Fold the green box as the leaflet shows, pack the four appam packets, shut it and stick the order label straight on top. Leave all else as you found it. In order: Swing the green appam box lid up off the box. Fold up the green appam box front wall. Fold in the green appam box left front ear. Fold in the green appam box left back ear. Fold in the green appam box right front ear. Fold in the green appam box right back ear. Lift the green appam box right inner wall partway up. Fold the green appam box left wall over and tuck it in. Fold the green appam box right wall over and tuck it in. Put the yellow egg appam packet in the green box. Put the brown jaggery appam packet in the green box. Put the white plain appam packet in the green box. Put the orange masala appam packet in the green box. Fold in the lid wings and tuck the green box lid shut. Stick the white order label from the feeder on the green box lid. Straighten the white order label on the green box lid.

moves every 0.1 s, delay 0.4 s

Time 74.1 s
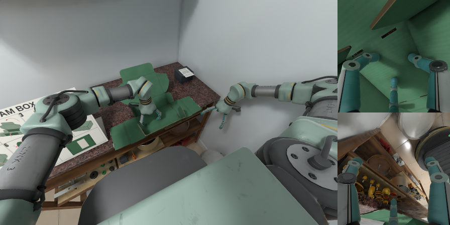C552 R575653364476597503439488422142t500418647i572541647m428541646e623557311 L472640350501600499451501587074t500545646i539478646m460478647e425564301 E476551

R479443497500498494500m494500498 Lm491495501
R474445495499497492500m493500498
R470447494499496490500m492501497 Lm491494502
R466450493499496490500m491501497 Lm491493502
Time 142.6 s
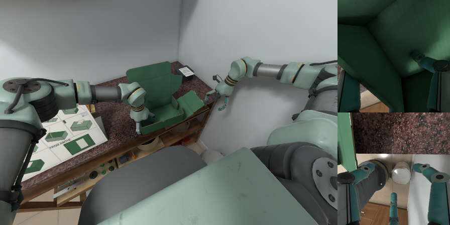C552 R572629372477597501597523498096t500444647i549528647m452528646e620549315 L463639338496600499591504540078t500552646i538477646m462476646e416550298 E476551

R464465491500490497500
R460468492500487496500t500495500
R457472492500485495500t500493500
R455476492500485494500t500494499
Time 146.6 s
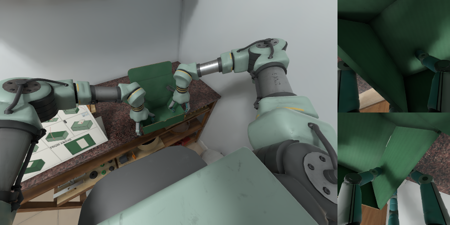C552 R518631362500600500593500538047t500462647i524514650m475514650e581544343 L463639338497600499591504541100t500561646i549472646m451472646e416550298 E476551

Ri486489492m513488493 Lt500498501
Ri487488491m512487491 Lt500498501
Ri491488492m508487492 Lt500497501
Ri494489493m505489493 Lt500497501
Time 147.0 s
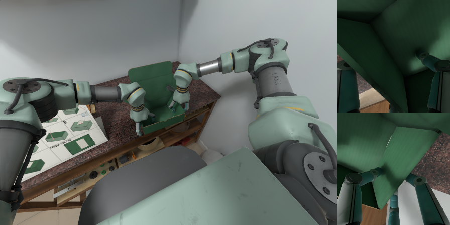C552 R518631362500600500593500537030t500463647i513509648m488509648e581544343 L463639338497600499591504541101t500562646i549472646m451472646e416550298 E476551

Rt500501499i502501501m501499500 Lt500497501
R496497498499499502500m503499501 Lt500497501
R496497499499499503500
R498498500498499505500t500501500 Lt500496500
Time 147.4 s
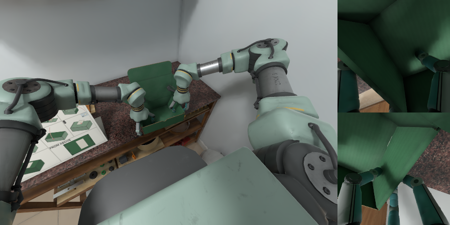C552 R519632362500600500593500537020t500462647i507504645m493505646e580544343 L463639338497600499591503541099t500560647i549472646m451472646e415550298 E476551

R498499501498499506500t500512497i488490492m513489490 Lt500495500
R498499501498499506500t500525492i475482479m526481476 Lt500494500
R498499501498499506500t500535485i466477465m535476462
R496498500498499507500t500527488i468480467m534479464 Lt500495501
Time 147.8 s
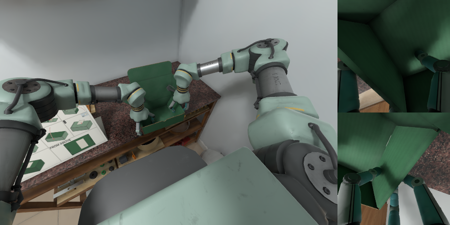C552 R518631362499600500593501538024t500461647i508507647m493507648e581545343 L464639338497600499591503541099t500560647i549472646m451472646e416550298 E476551

R496498499498499507500t500527488i467480467m536479464
R496497499t500526488i467480467 Lt500496501
R497497499499499504500
Rt500526487i466480467 Lt500497501
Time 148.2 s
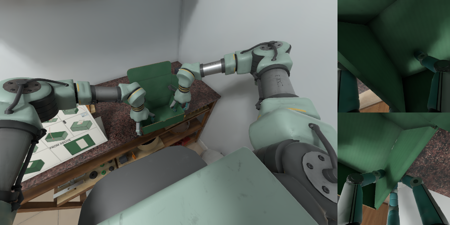C552 R518632362494600497592507538012t500471644i505503644m495503646e583546342 L463639338497600499591504541097t500557646i549472646m451472646e415550298 E476551

hold
R496499499500500501500i466480466
R496501498500500500500t500526487m537479463
R495503498
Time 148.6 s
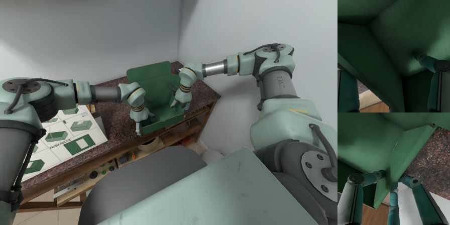C552 R518632362489599495591512538010t500472645i505503645m495503646e586547341 L463639338497600499591503541097t500556646i549472646m451472646e416550298 E476551

R495504498500499499500i465482466 Lt500499501
R496506498m537481463 Lt500500501
R496508498501499499500
R496508498 Lt500500501m499500500
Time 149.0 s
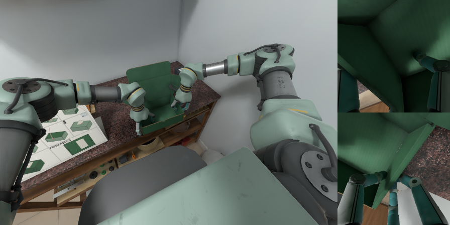C552 R518632362489599495591512539004t500479642i504500644m495500645e586547341 L463639338496600499591504541096t500555646i549472646m451472646e415550298 E476551

Rm538481463 Lt500500501
hold
R496507498499500500500 Lt500501501
hold
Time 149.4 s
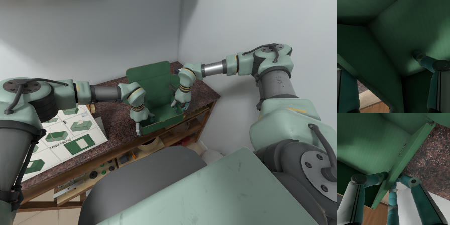C552 R518633363490599496591511539004t500479642i504500644m495500645e585548342 L463639338496600499591504541096t500555647i549472646m451472646e415550299 E476551

hold
R497506498 L499490497499500502500t500504501i502499500m498499500
R497505499500500499500 L500474497500500501500t500514500i509495500m491495500
R497504499 L501457497t500517500i510494500m490494500
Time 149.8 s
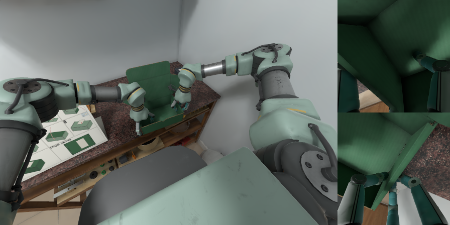C552 R518633363491600497591510539004t500480642i504500644m495500646e584548342 L463639339496600499591504541096t500555647i549472646m451472646e416550299 E476551

R498502499501500498500m538481462 L502445497501500500500t500509499
R498501499501500498500 L501443495t500501499i503498500
R498500500501500498500 L503444494500498499500
R498499500501500498500i465482466 L511451495502486498500
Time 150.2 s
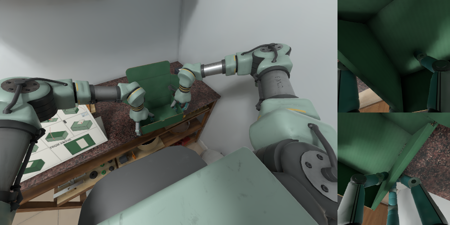C552 R518633363491600496592510539004t500479642i504500644m495500646e584547342 L463637338496600499591504541104t500561648i552470647m448470647e415548298 E476551

R499498500501500498500 L522458495504471496500
L530463495506460494500
Ri465483465 L535466495507454493500
L535466496507452492500
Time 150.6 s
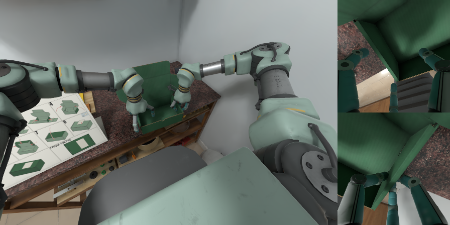C552 R518633362493600497592507539004t500479642i504500644m495499646e583547342 L464620337496600500591503542121t500569647i559466647m441466647e414536296 E476551

L534466496508452493500
L529462500509452494500
L523458505510452496500
L517454511511452497500
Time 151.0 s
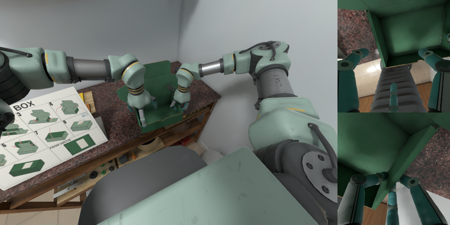C552 R518632362495600498592505539004t500479642i504499645m495499646e583546342 L472608336500600505571496570121t500569646i559466647m441466647e415530295 E476551

L512452515512453499500
L510450517512453500500
L507451519512456500500
L500463526509468500500
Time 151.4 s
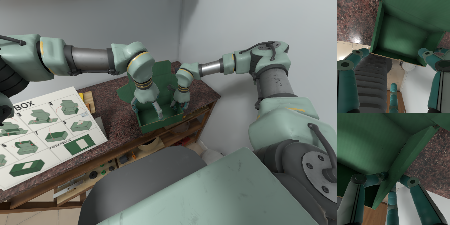C552 R518632362495600498592505539004t500479642i504499645m495499646e582546342 L482597336502599515527485595121t500569646i559466647m441466647e419525295 E476551

L491477535505481500500
L483490541502492500500
L479497545
L478501545
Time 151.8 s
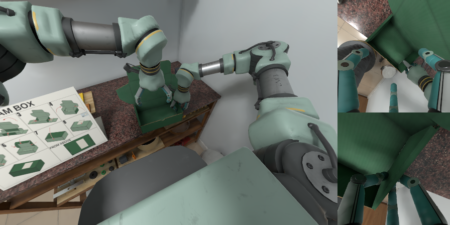C552 R518632362495600498592505539004t500479642i504499645m495499646e582546342 L485582342492596526477473594121t500569646i559466647m441466647e428515294 E476551

L479504545
L480508544
L480512544
L480515543
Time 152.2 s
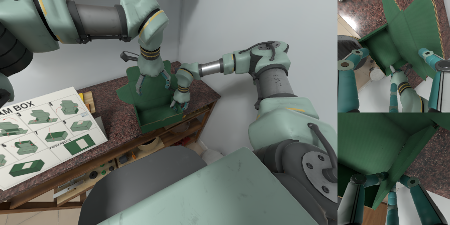C552 R518632362495600498592505539004t500479642i504499645m495499646e582546342 L481576354488595528462469587121t500569646i559466647m441466647e433514295 E476551

L481517540
L486513529
L492506513
Rt500521489 L502495490t500502500
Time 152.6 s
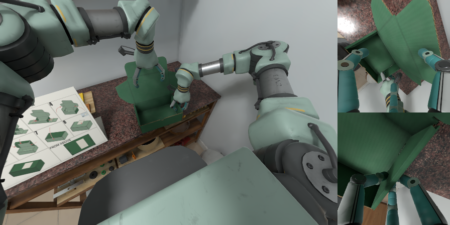C552 R518632363495600498592505539004t500479642i504499645m495499646e582546342 L475579368488595528462470588120t500568647i559466647m441466647e437519298 E476551

L511486470
L518481455
L521481447
L522484444e482479489
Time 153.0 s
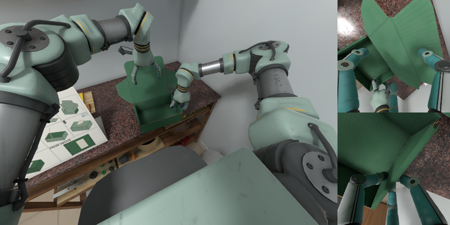C552 R518632362495600498592505539005t500479642i504499645m495498646e582546342 L471583379488595528463469588120t500567647i559466647m441466647e443526300 E476551

R499499501500499500500 L521486445
R496498510500498500500 L510488456499498500500
R491497521500496500500 L497488469499497500500t500499500
R488497530500494500500 L486491480499495500500
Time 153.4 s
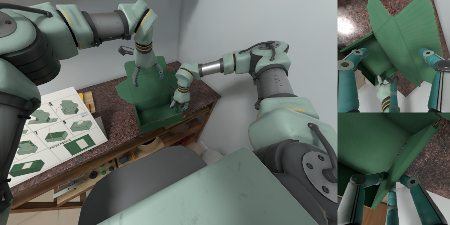C552 R518632362495600498592505539004t500479642i504499645m495498646e582546342 L475579369487595529463468587121t500569647i559466647m441466647e437519297 E476551

R485497534500493500500 L480494485500494499500
R485498535500493501500 L478497489500493500500
R486498533501494501500 L478497493500493500500
R490498524501496501500 L484498495
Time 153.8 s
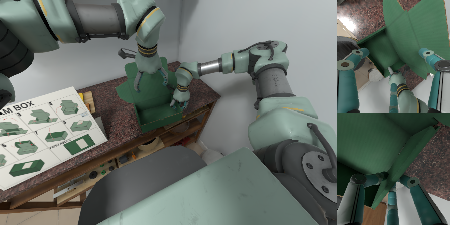C552 R517632365496600498591505541004t500479642i504499645m495498646e580546343 L479575355487595529462468587121t500569647i559466647m441466647e431513294 E476551

L491498497500497500500
hold
hold
hold
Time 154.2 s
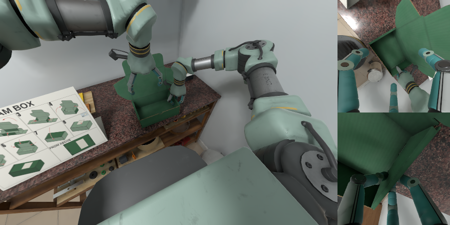C552 R513632376496600497588505547004t500479642i503499645m495498646e573547345 L473574351485595528456469584121t500568647i559466647m441466647e426512292 E476551

hold
hold
hold
R500497498
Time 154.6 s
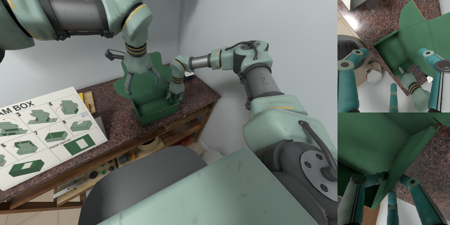C552 R512632380495600498587505549004t500479642i504499645m495498646e570547346 L471574351484595527454469583121t500568647i559466647m441466647e425511291 E476551

hold
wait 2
Rt500517492i470486473m533485471 L478498490500487498500
R500498498t500507497i487494492m514493491 L457496482500474495500
Rt500499500i501500500m499500500 L437495475501463493500
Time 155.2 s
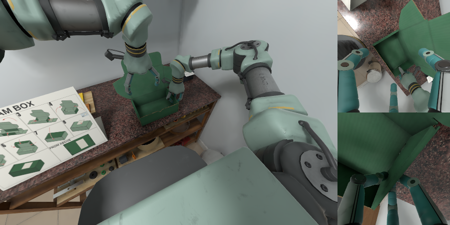C552 R512632380496600498587505549004t500479642i503499645m495498646e570547346 L471574351485595527454469583121t500568647i559466647m441466647e425511291 E476551

R499496498t500498500i501501500m499501500 L430495471501459493500
R499487498t500498500i502502500m498501500 L428495470501457493500
R500477497t500497500i503502499m498502499 L429495470501457493500
R501469495500500499500t500486502i516510500m486510499 L429495471501457493500
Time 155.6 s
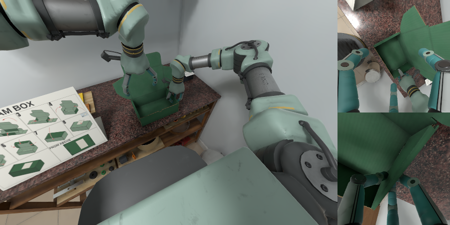C552 R512632379495600498587505549005t500478643i504499645m494499647e570547346 L466573349483595526445469578121t500568647i559466647m441466647e421511290 E476551

R500466492501501498500t500475503i526517501m475518500e499477498 L429495471500457493500
R499465489502502496500t500470503i531520502m470521500 L428495471500457493500
R499467488502503496500t500471501i530519501m471519500 L431495472500459493500
R499476490502502496500t500479500i522514500m478514499 L449496479501470495500
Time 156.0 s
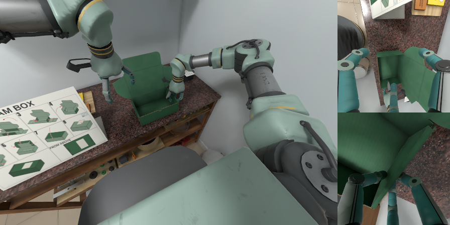C552 R512629379495600498587505549011t500475643i507501645m491500647e571545346 L445572341481596519414474545121t500568647i559466647m441466647e405511281 E476551

Rt500490500 L471497487
Rt500499500 L489498494500493499500
Rt500504500
R501498499t500506500
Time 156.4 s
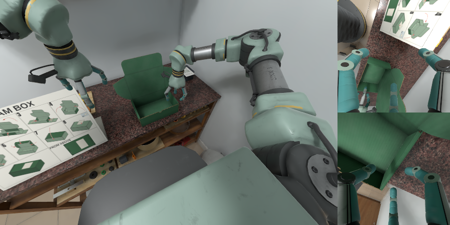C552 R512619377498600500588502548080t500442647i537520647m462521647e572538345 L423571332482598511402482501121t500568647i559466647m441466647e390513270 E476551

Rt500507500i501501500
hold
Rt500503500
hold
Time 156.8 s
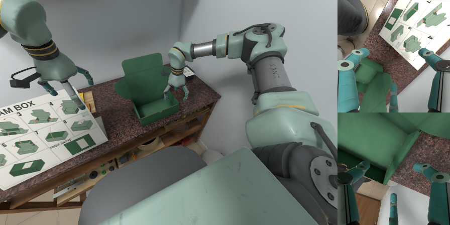C552 R512616376500600501588500547105t500434647i550528647m450529646e572535345 L416571329483598509402485487121t500568647i559466647m441466647e386513266 E476551

R500498498
hold
hold
hold
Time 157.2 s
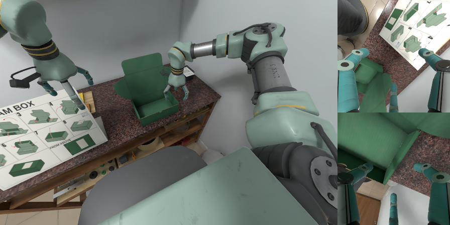C552 R512616376500600501588500547101t500441647i550529647m449529646e572535344 L415571329483598508402484487121t500568647i559466647m441466647e386513265 E476551

R500494499e497498501 L500495498e501499503
R500487499e497490501 L500488498e501491503
R500477499e497481501 L500478499e501482502
R500468498e497473501 L500468499e502474502
R500465498e497470501 L500465498e502470502
R500465498e497470501 L500465498e502469502
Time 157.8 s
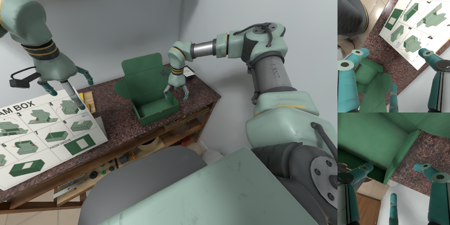C552 R512615376500600500588500547101t500441647i551529647m449529646e572535344 L416571329483598508402484487121t500568647i559466647m441466647e386514265 E476551

R500467499e496471501 L500467498e501470502
R500469499e496472501 L500469499e501472503
R500470499e496472501 L500470499e501473503
R500471498e496473501 L500471499e501473503
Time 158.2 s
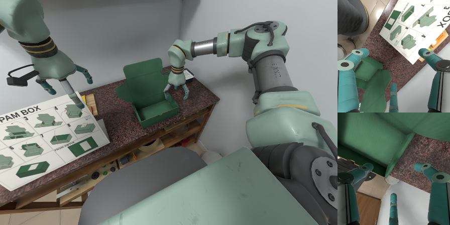C552 R512614376500600501588500547101t500441647i551529647m449529646e572535344 L416569329483598508402484487121t500568647i559466647m441466647e386514265 E476551

R500475498e496475502 L500475498e500475503
R500482498e496481502 L500482498e499481503
hold
hold
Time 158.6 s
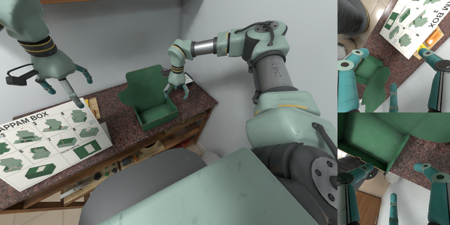C552 R512614376500600501588500547101t500441647i551529647m449529646e572535344 L416569329483598508402484487121t500568647i559466647m441466647e386514265 E476551

hold
hold
hold
hold
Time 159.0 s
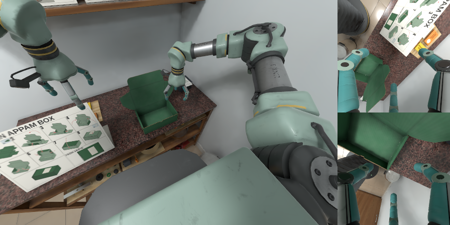C552 R512616376500600501588500547101t500441647i551529647m449529646e572535344 L416571329483598509402484487121t500568647i559466647m441466647e385514266 E476551

B500500499
B500503493
B501509483
B502515470
B503521459
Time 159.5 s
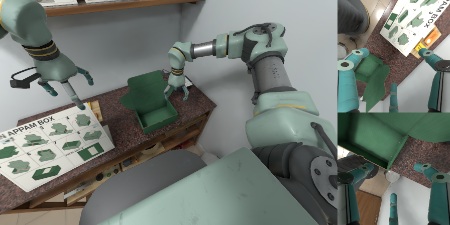C552 R512616376500600501588500547101t500441647i551529647m449529646e572535344 L416571329483598508402484487121t500568647i559466647m441466647e385514265 E476551

B503526449
B504531440
B505534432
B506537425
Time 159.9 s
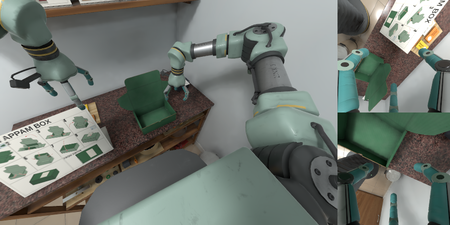C552 R512616376500600500588500547101t500441647i551529647m449529646e571535344 L415571329483598508402484487121t500568647i559466647m441466647e384514265 E476551

B506539421
B507541419
B507541419
B507540420
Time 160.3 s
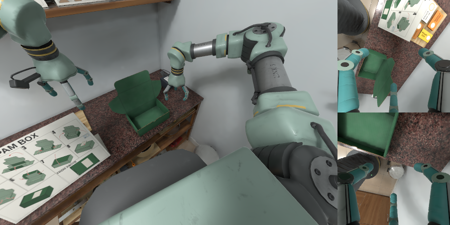C552 R512616376500600501588500547101t500441647i551529647m449529646e572535345 L415571329483598508402484487121t500568647i559466647m441466647e385514266 E476551

B506538423
B505536428
B504532435
B504528444
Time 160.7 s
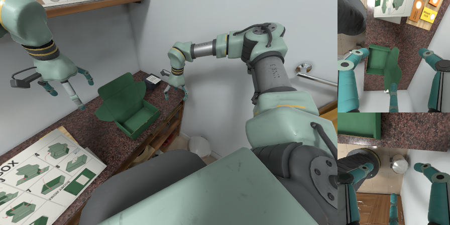C552 R512616376500600501588500547101t500441647i551529647m449529646e572535344 L415571329483598508402484487121t500568647i559466647m441466647e385514266 E476551

B504523453
B503518464
B501512476
B500506488
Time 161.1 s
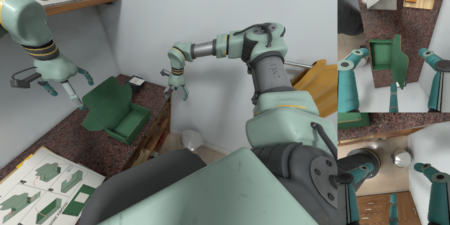C552 R512616376500600501588500547101t500441647i551529647m449529646e573535344 L416571329483598508402485487121t500568647i559466647m441466647e386514266 E476551

hold
hold
hold
hold
